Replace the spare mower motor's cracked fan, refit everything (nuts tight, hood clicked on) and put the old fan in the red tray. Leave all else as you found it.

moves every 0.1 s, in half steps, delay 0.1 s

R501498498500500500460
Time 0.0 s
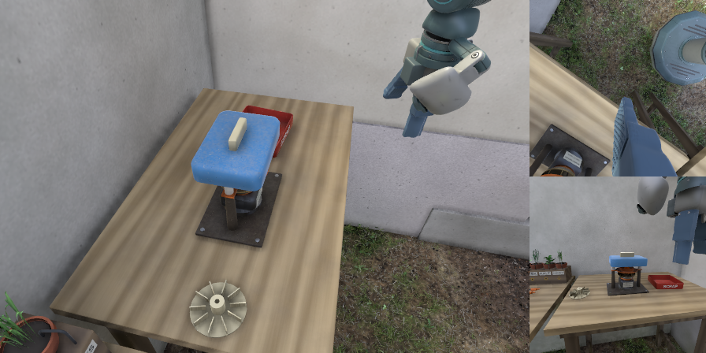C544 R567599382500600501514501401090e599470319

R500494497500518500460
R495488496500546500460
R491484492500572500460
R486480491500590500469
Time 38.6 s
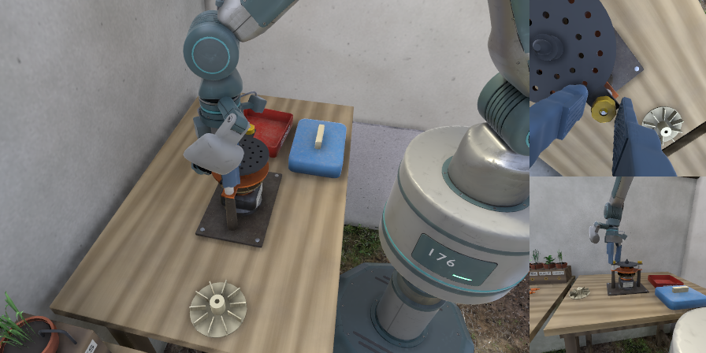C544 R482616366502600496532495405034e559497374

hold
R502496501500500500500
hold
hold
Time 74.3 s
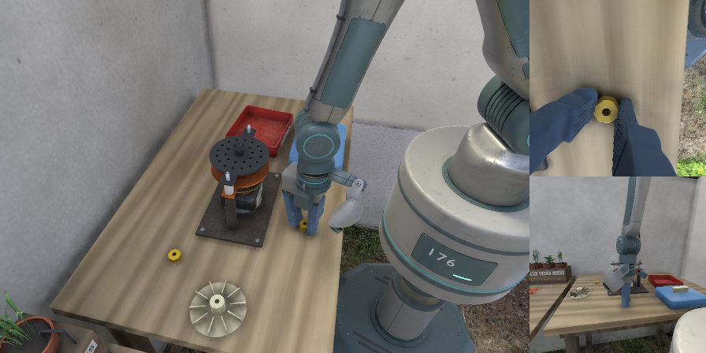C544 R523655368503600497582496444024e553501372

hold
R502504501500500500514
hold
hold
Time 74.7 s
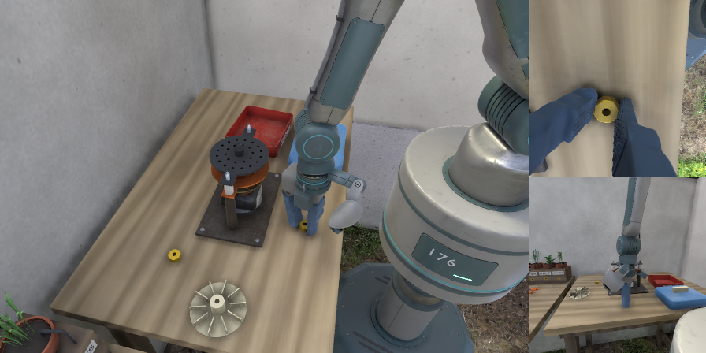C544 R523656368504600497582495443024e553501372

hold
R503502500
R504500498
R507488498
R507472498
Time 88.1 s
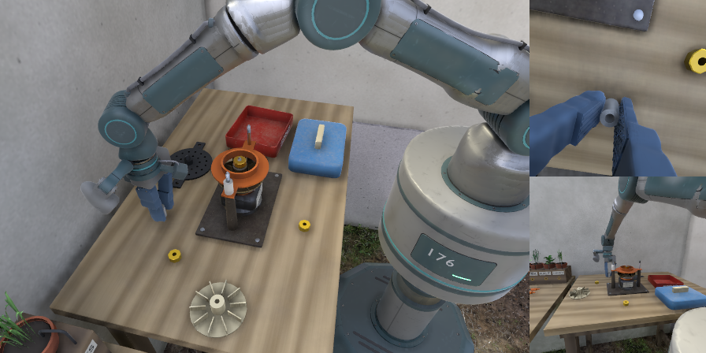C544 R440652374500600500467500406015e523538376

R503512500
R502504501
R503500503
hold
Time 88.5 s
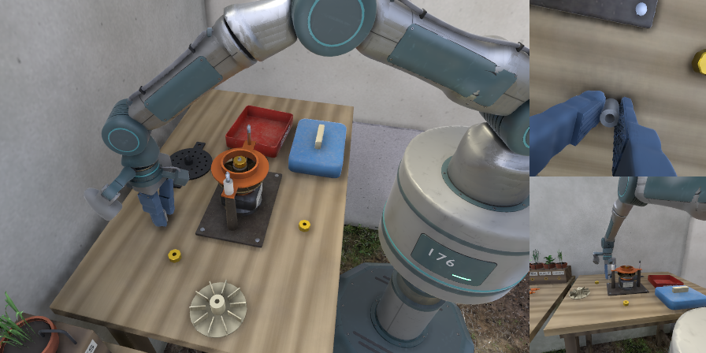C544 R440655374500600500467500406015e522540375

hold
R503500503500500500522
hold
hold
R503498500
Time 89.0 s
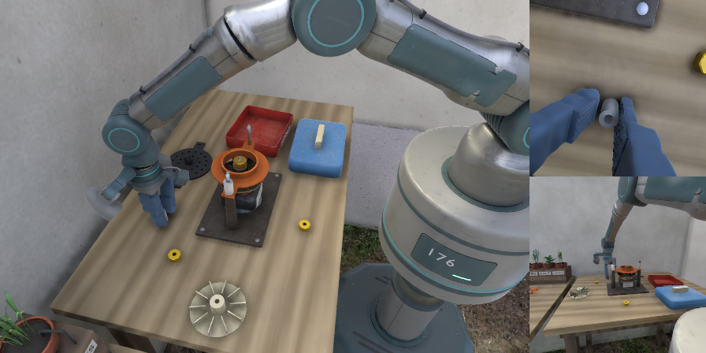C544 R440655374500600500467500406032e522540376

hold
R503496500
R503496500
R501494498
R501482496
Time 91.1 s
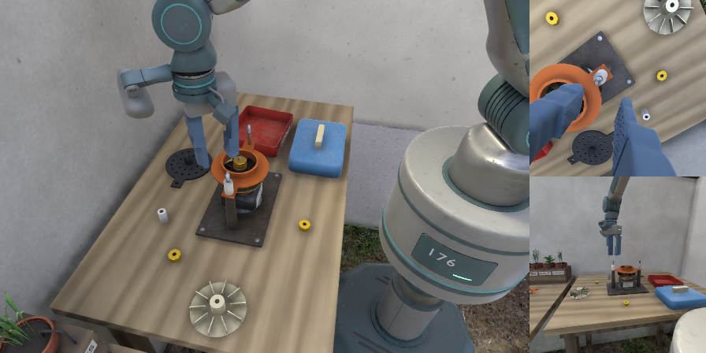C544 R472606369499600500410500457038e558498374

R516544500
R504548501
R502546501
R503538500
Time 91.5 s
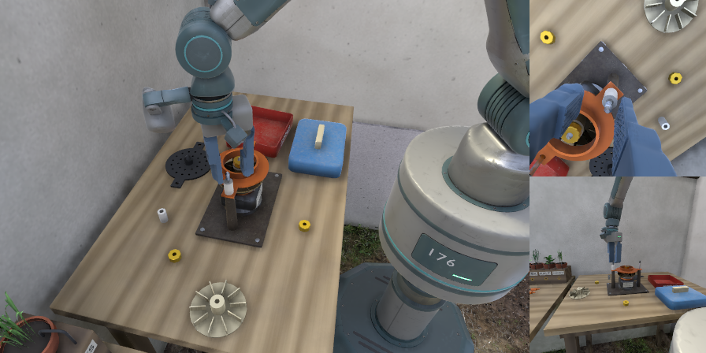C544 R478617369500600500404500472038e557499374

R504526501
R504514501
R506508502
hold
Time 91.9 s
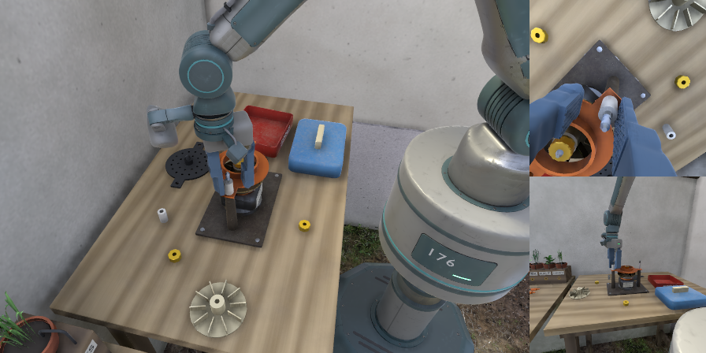C544 R478624369501600500404501471038e554501374

R504500501
hold
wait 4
R503496500
hold
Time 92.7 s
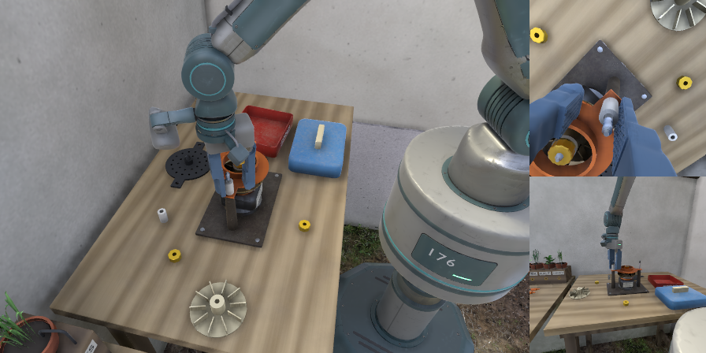C544 R478625369500600500404500471038e554501374

hold
hold
R504496501500500500462
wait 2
R502498501
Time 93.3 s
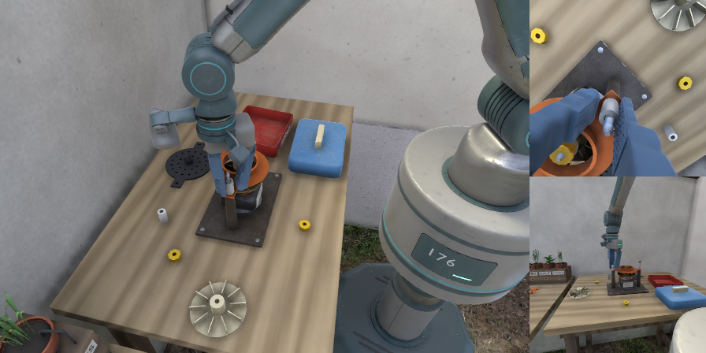C544 R479624369501600500404501471021e554501374

hold
hold
R503488500
R503470500
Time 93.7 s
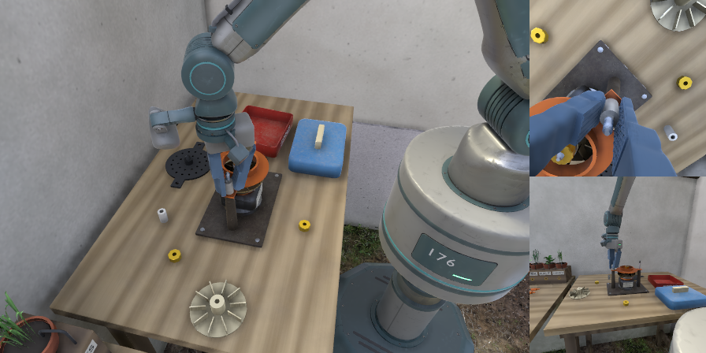C544 R479624369501600500404501471015e554501374

R503452500
R503440500
R502438501
R502442501
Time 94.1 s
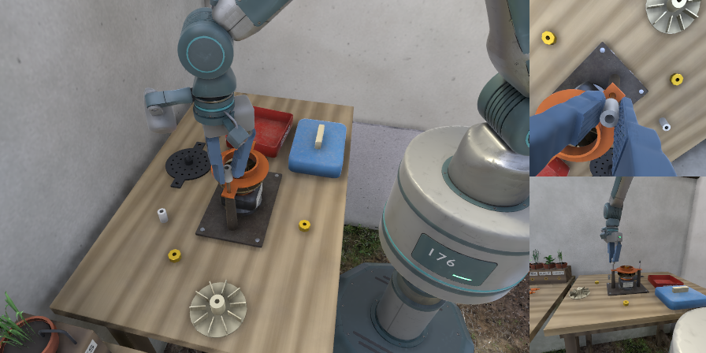C544 R479616369500600500404500471015e558498374

R502456491500504500500
R497474475500510500500
R492502452500520500500
R487528433500530500500
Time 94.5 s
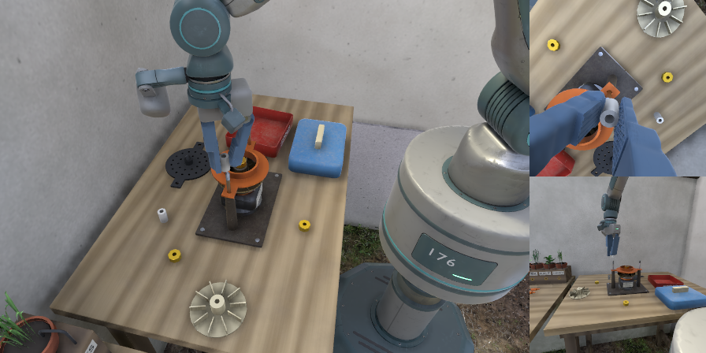C544 R478607365500600500403500477015e561496373

R484554425500532500500
R487576430499528502500
R490594446499524502500
R494602459499518502500
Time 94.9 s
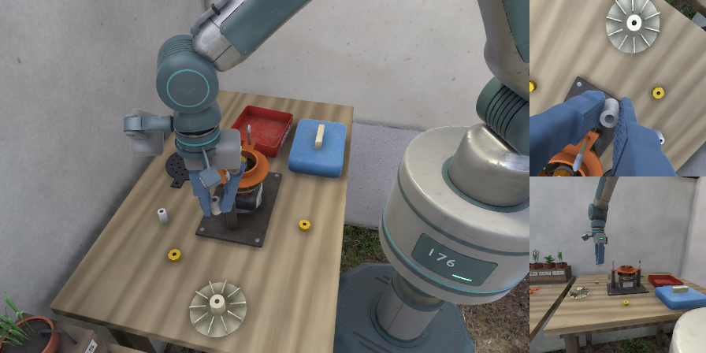C544 R474618351501600500400501497015e553502366

R496604473499512502500
R498602483499508502500
R500588490
R501566496
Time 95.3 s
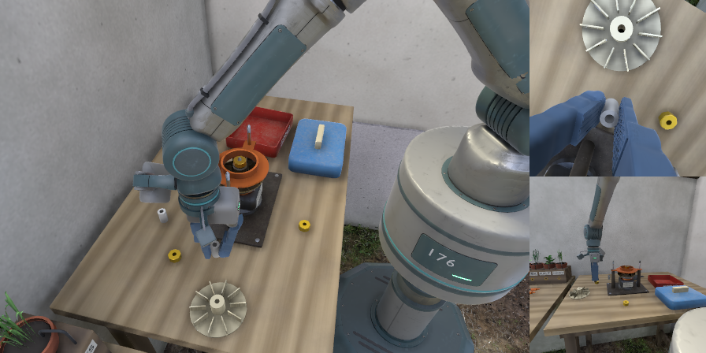C544 R473641344501600500400501507015e542513361

R501544498
R503528500
R503516500
R502510501
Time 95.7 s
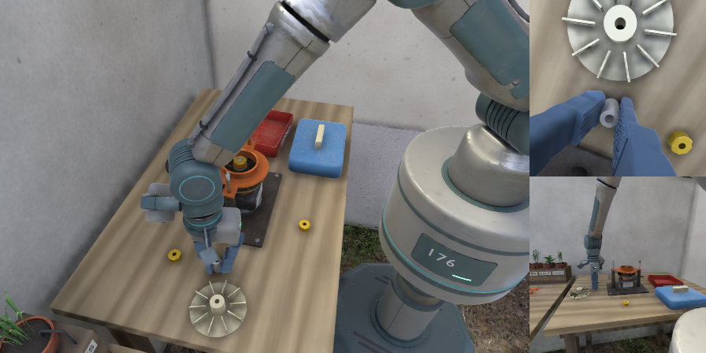C544 R473653343500600500400500508015e537519359

R502506501
hold
hold
R502502501502502501540
R502502501502502501540
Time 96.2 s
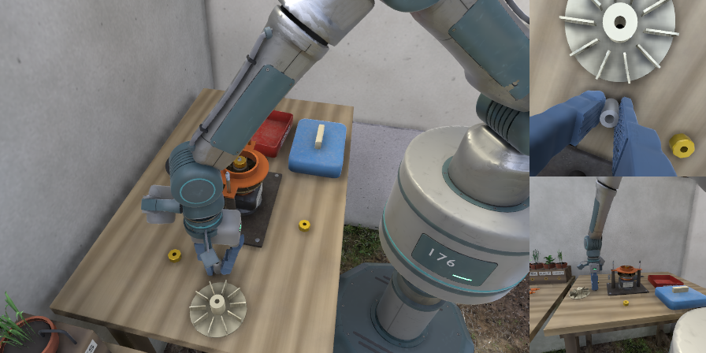C544 R473654343500600500400500508015e536520359

R503502503500500500540
R504500501500500500540
R503496500500500500540
R503494500500500500534
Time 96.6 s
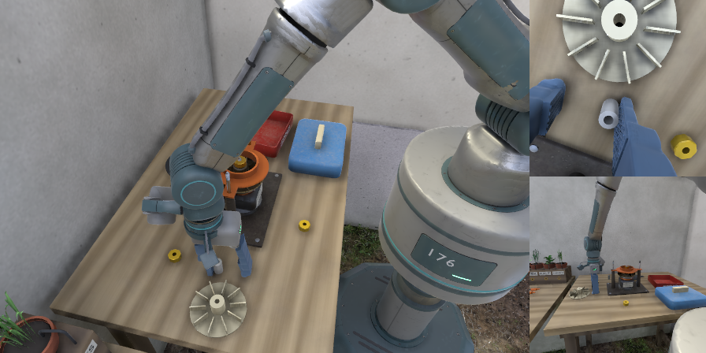C544 R473655344500600500400500508055e536520359

hold
hold
R502496501
R499494502
R499484502
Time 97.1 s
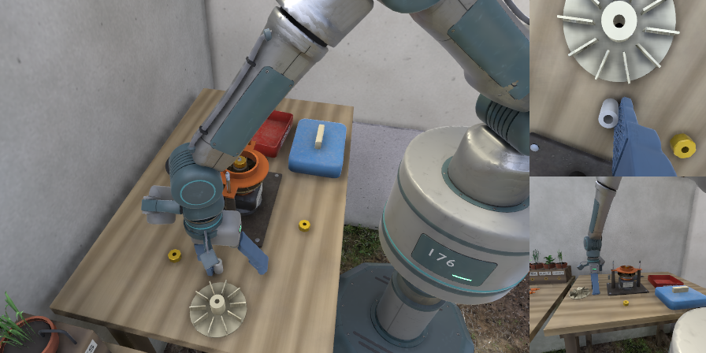C544 R473655344500600500400500508089e536520359

R500468500
R502446501
R503426505
R503410518500500503500
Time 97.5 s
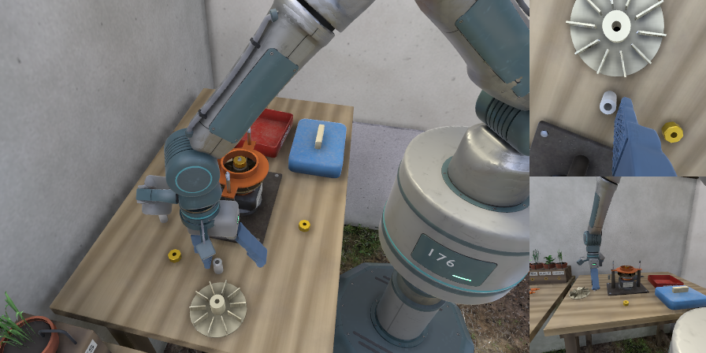C544 R472646344500600500400500508089e539517359

R504398534500502503500
R506400553499506504500
R506412572501508506500
R506428587502508507500
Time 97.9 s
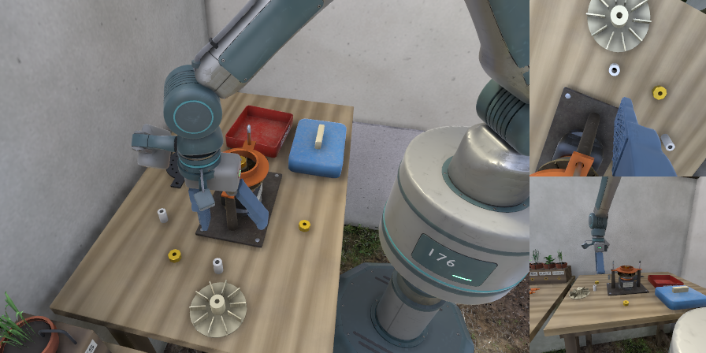C544 R473626353497600500401497511089e549505365

R506444600501508508500
R507460609502510510500
R507472612502510510500
R506484600504508508500
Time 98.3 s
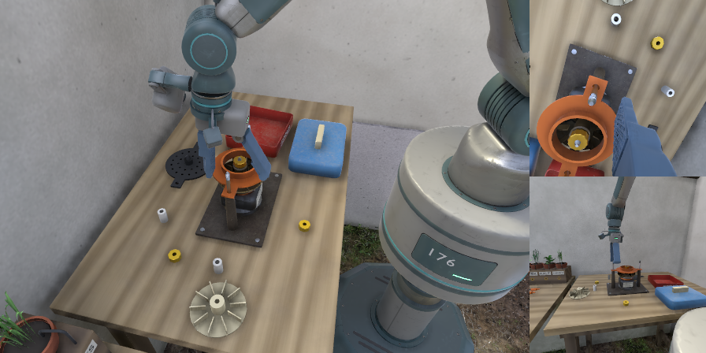C544 R474615375490599501402490518089e559497375

R506494582505508507500
R504508555503506505500
R504520527
R502532510
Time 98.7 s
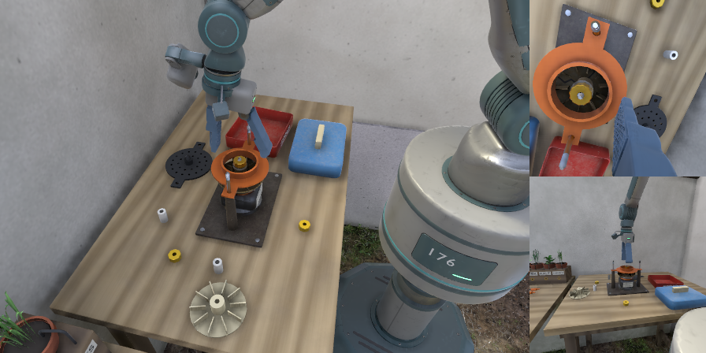C544 R474615390486599503404485522089e562496382

R502540501
R503536500
R503526500
R504516501
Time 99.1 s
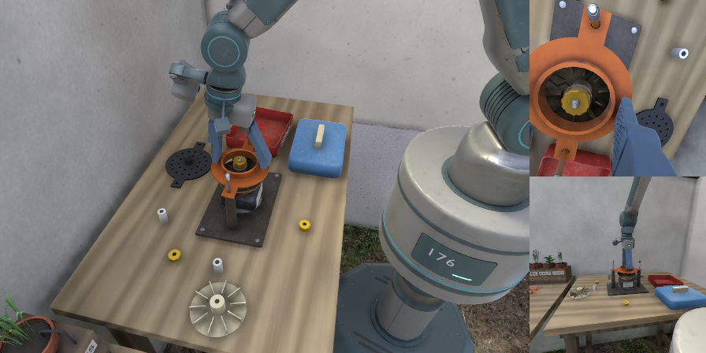C544 R474624391486599503404486522089e558498382

R507508501
R507504501
hold
R503498500
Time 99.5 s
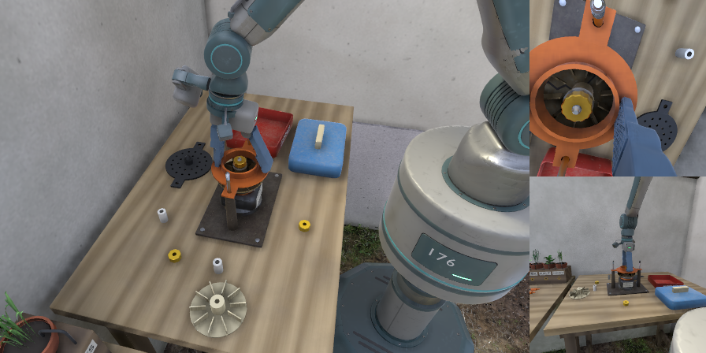C544 R475626391486599503404485522089e556499382

hold
hold
R503496500500500500460
R503496500500500500460
R502498501500500500460
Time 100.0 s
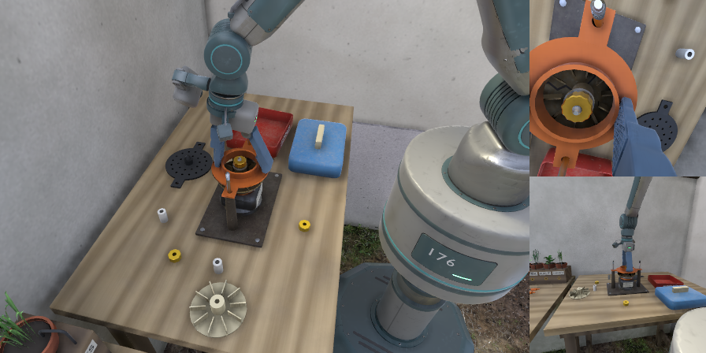C544 R475626391486599503404486522089e556499382

R502498501500500500460
R502498501499500502490
R503498500499500502490
R504488501500500500490
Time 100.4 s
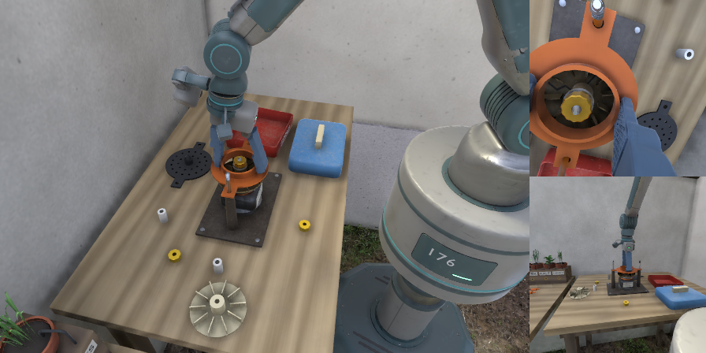C544 R475626391486599503404485522079e556499382

R503468500
R503446500
R503434500
R504434501
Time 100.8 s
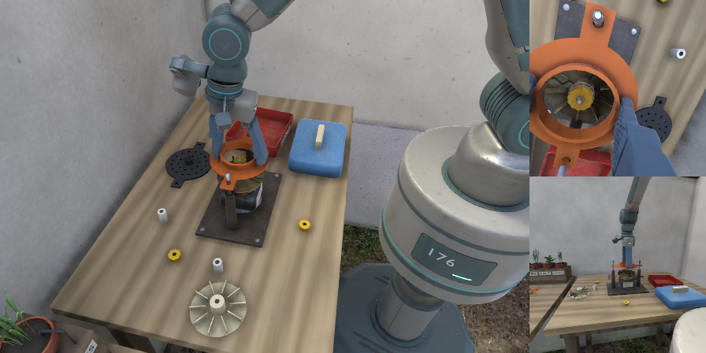C544 R475618391486599503404485522079e560497382

R504438501
R506450492
R516468474
R528480446
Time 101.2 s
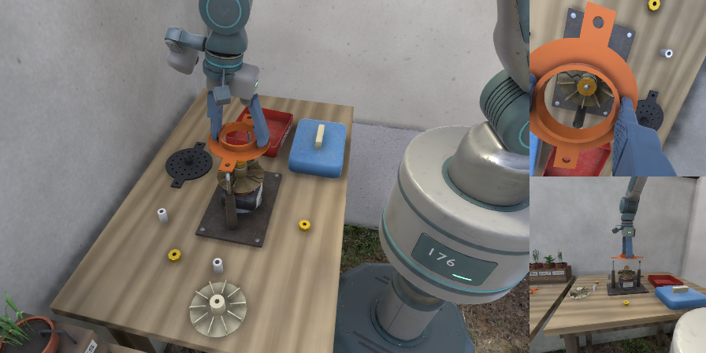C544 R476607389486599503404485522079e566493381

R543484419
R549490401
R554502395
R554518395
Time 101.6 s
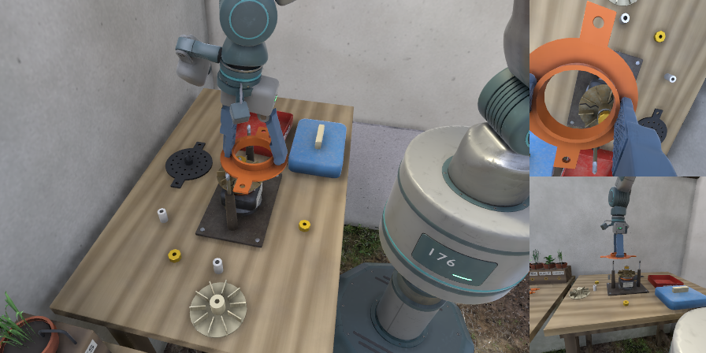C544 R483604374485599504404485522079e573489375

R552532398
R547552404
R544570414
R538588428
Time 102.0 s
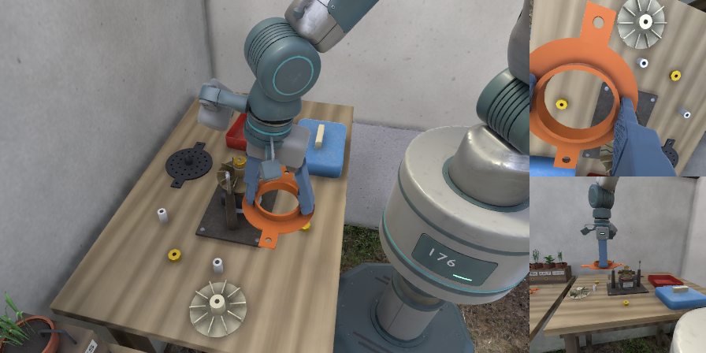C544 R494612351486599504404485522079e576489368

R531600443
R522608456500500500500
R515610471
R511598483
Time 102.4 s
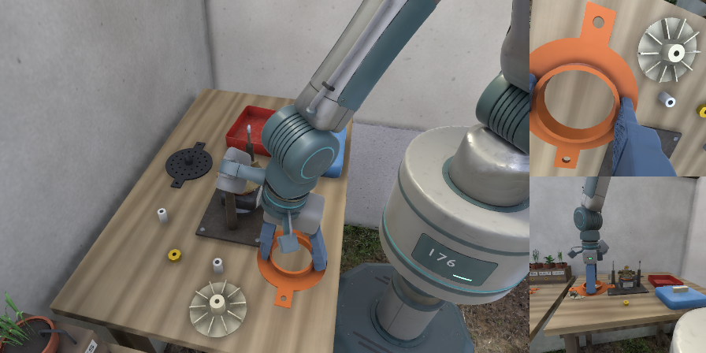C544 R500636337486599504404485522079e566495358

R506576492
R505554497
R506536499
R503522500
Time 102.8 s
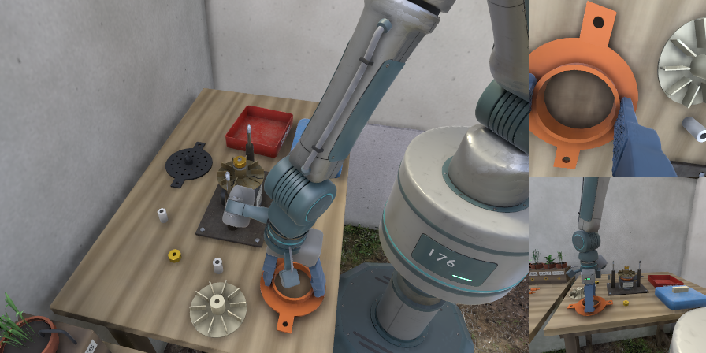C544 R501652335486599504404486522079e555504352

R502512501
R502506501
hold
hold
R500502500500500503511
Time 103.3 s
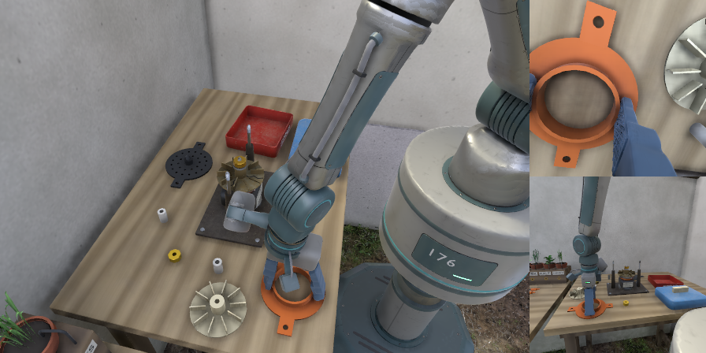C544 R502655335487599503404486523079e552506351

hold
hold
hold
R499500502
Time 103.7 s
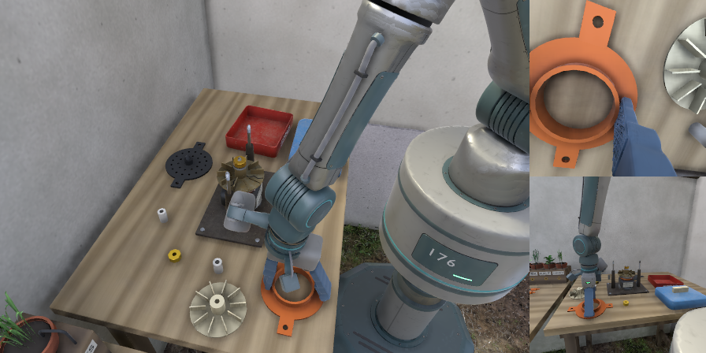C544 R501655335486599503404485523090e552506351

R497498503
R497490503
R499478502
R502468501
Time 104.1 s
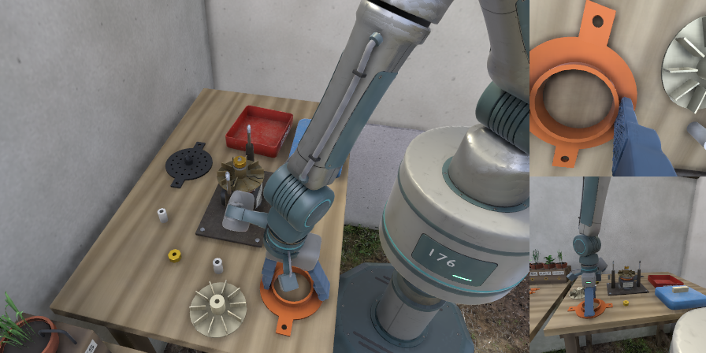C544 R501654335486599503404485522090e552506351

R503468500
R503478500
hold
R502496501
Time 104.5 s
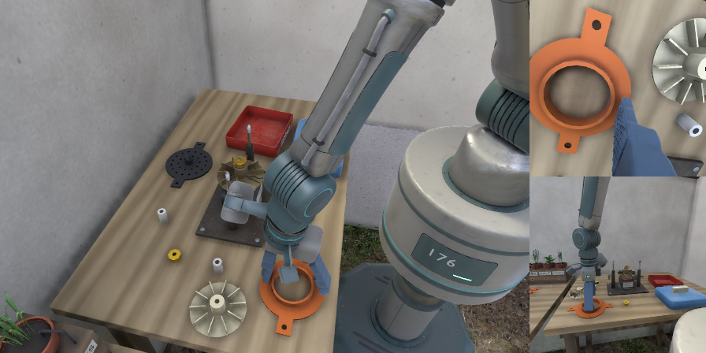C544 R501649335485599503404485523090e556503353

hold
hold
R503478503500500500460
R502456507500502500460
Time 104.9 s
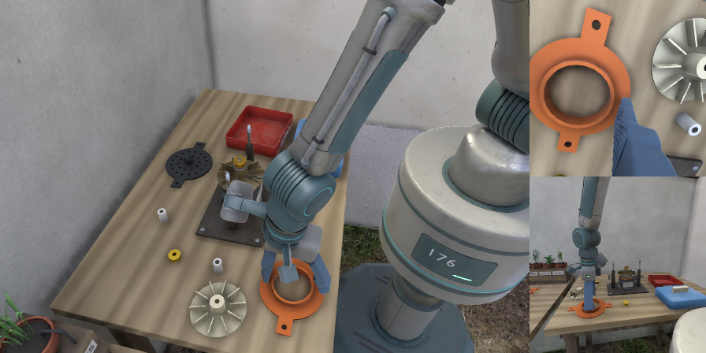C544 R501648335486599504404485523090e556503353

R498430519500510500460
R494414533500518500460
R488404550500524500482
R484406561500530500500
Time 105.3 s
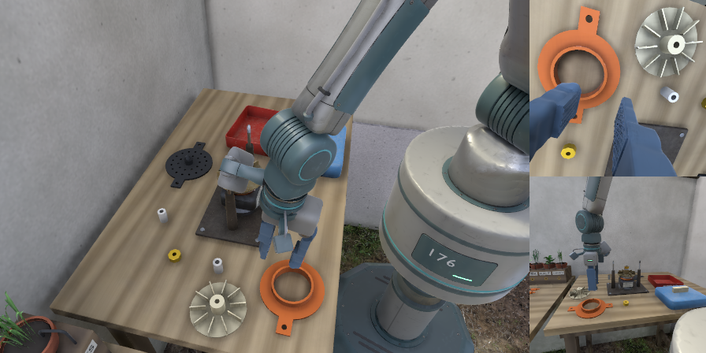C544 R499632341486599505406485531038e564496358

R481414572500536500500
R477420579501538498500
R476428586501542498500
R474436592503546500500
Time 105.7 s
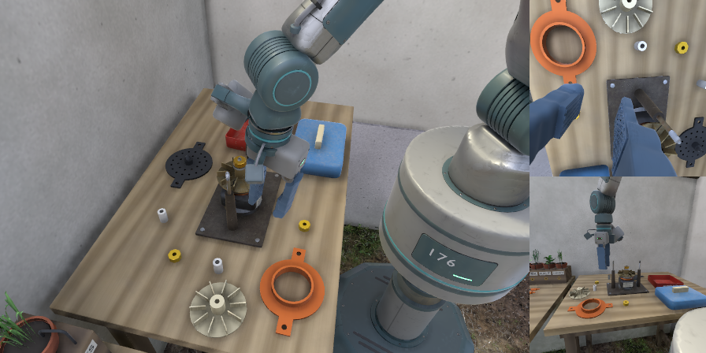C544 R494614357488599508418486555038e574490367

R473448599502550501500
R474462602502550501500
R472488601503550500500
R473516594503546500500
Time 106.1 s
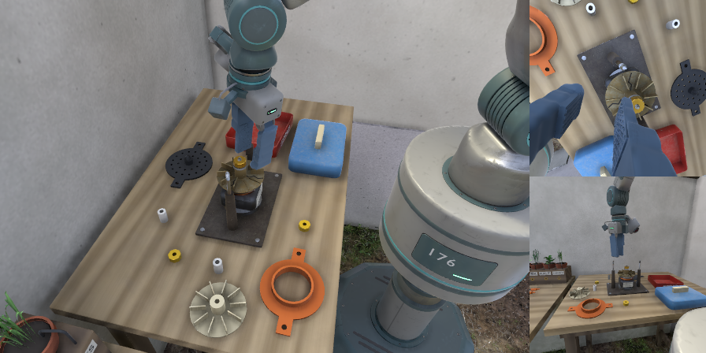C544 R488604378491599511444486582038e575489375

R481548572503536500500
R489568545503522500500
R495566522502510501500
R501552508502504501500
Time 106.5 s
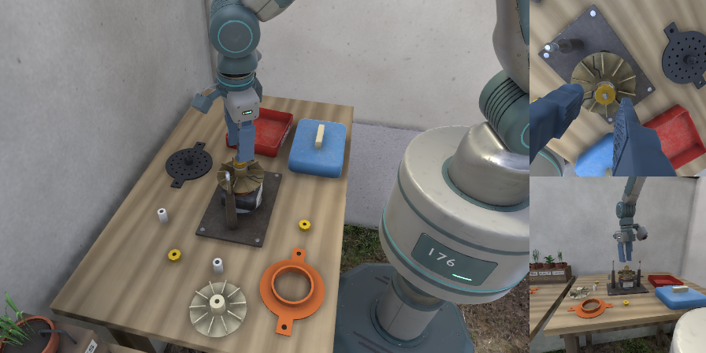C544 R484616392495599513464486592038e565494379

R506534502
R503522500
R501512498
R503506497
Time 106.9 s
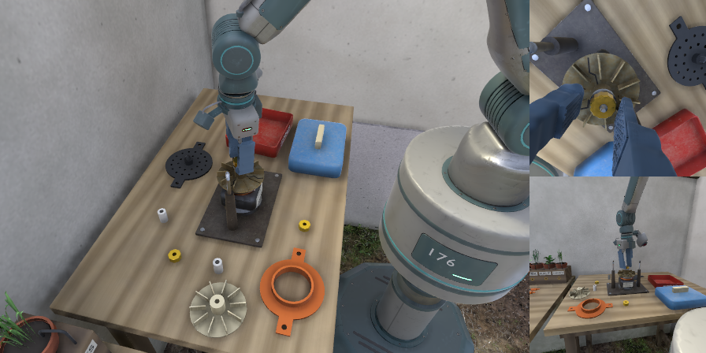C544 R484623392495599514465485593038e560497380

R504500498
hold
hold
R503498500500500500462
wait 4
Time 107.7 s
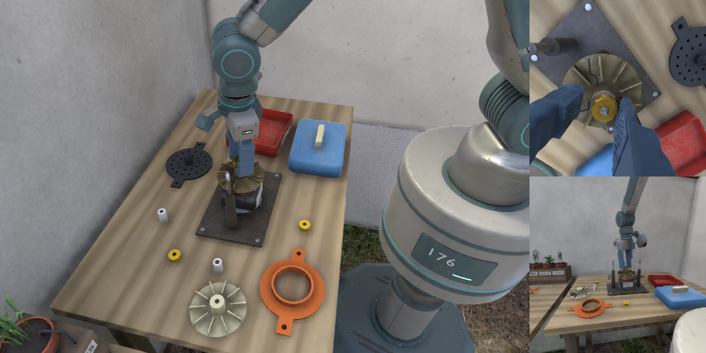C544 R484624392495599514465485592038e559497380

hold
hold
hold
R500498500497484500500
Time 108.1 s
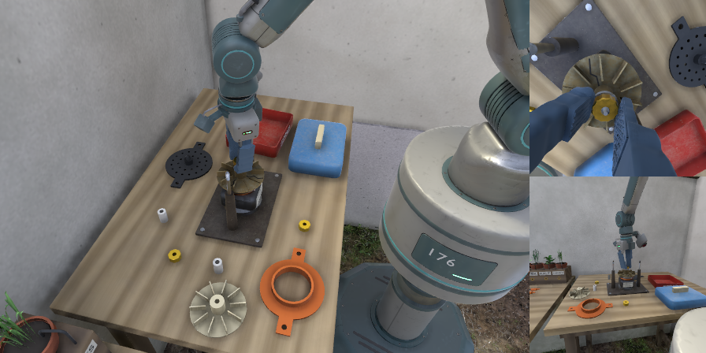C544 R484624392495599515465485592026e559497380

R498498499497458500500
R495498496499428502500
R493498492500406500500
R493498489500396500500
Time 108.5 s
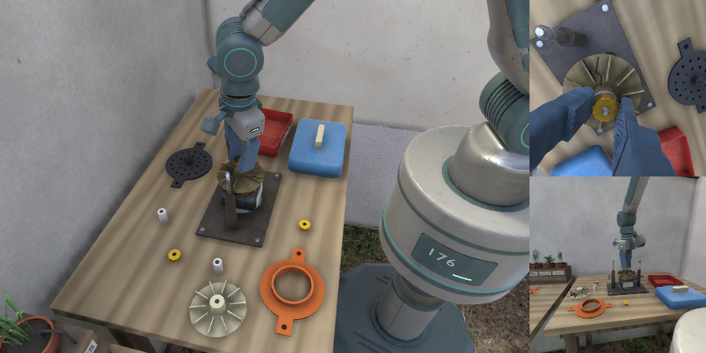C544 R483624391491599512439485578026e560496380

R496498486499394502500
R499498486497394500500
R501498486500392500500
R504498485500392500500
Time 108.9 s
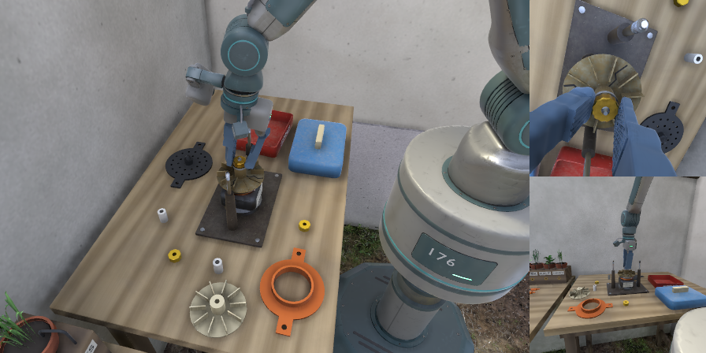C544 R481624389485599502402485512026e562496382

R507496485500390500500
R510496485497390500500
R513496487497388500500
R514496489499386502500
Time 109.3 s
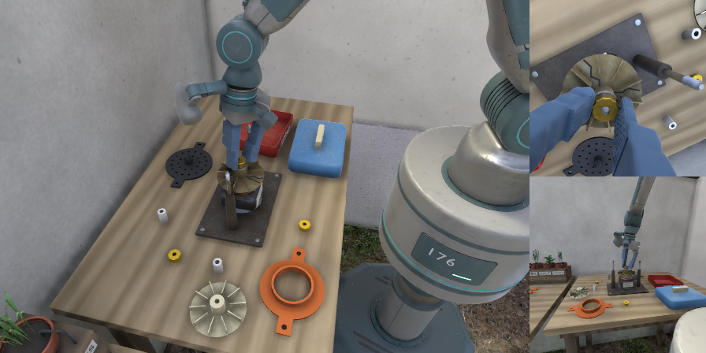C544 R482624387488599492419486444026e561496384

R518496491499386502500
R518496494499386502500
R518496497497384500500
R517496501498384499500
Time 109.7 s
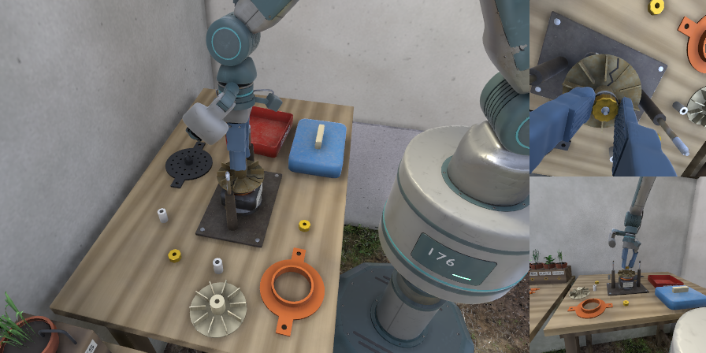C544 R485624385499599486499486401026e558498385

R517496504498384499500
R515496507498384499500
R512496510498384499500
R511496512498384499500
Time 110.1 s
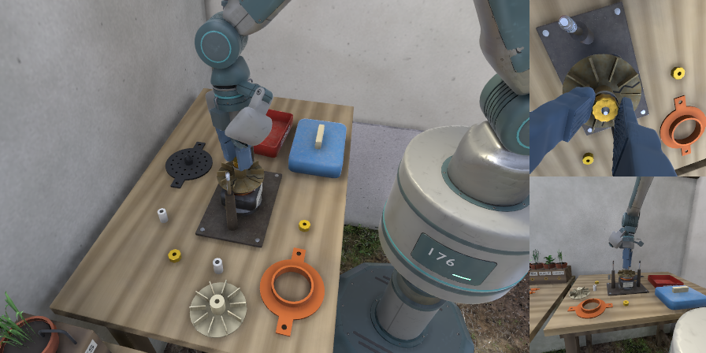C544 R488624386511599491575486436026e555500384

R507496513498384499500
R504496514500384500500
R501496514500386500500
R499496514500386500500
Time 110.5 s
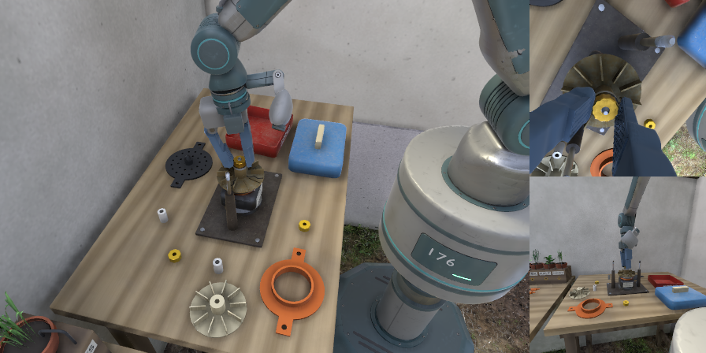C544 R489624389514599502598486516026e555500382

R496496512500384500500
R492496509500386500500
R492498507500404500500
R495498503500426500500
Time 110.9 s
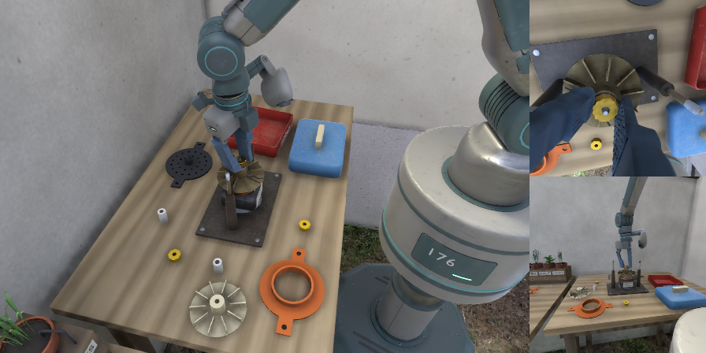C544 R487624391508599512552485584026e556499380

R497498503500458500500
hold
hold
R503498500500498500510
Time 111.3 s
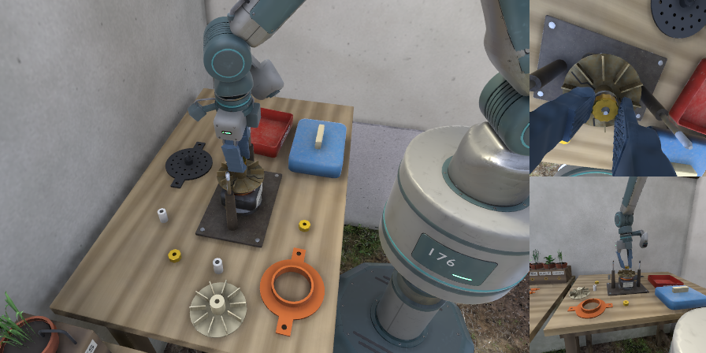C544 R486624392503599514520485597026e557498380

hold
hold
hold
R503498500499504502500
